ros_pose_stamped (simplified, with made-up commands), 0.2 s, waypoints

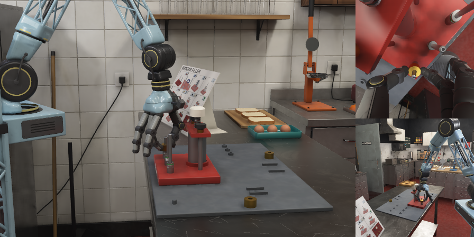R 401 -364 88, 6 -4 -100, -100 2 -6, 25, tips 0 -26 175, 30 94 177, 0 22 178, -30 95 176. Base. Camera -505 -1506 465, 63 75 -20, 77 -64 0
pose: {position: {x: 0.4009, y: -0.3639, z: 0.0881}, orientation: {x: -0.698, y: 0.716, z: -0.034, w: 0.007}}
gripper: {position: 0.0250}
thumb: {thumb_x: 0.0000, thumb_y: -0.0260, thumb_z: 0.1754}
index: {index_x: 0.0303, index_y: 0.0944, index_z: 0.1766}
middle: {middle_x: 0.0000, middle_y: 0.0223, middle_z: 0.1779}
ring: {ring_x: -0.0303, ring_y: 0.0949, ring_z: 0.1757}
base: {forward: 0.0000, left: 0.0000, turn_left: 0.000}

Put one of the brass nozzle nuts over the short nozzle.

pose: {position: {x: 0.4010, y: -0.3640, z: 0.0840}, orientation: {x: -0.697, y: 0.716, z: -0.035, w: 0.007}}
gripper: {position: 0.0101}
thumb: {thumb_x: 0.0000, thumb_y: -0.0132, thumb_z: 0.1707}
index: {index_x: 0.0303, index_y: 0.0944, index_z: 0.1767}
middle: {middle_x: 0.0000, middle_y: 0.0012, middle_z: 0.1695}
ring: {ring_x: -0.0303, ring_y: 0.0949, ring_z: 0.1756}
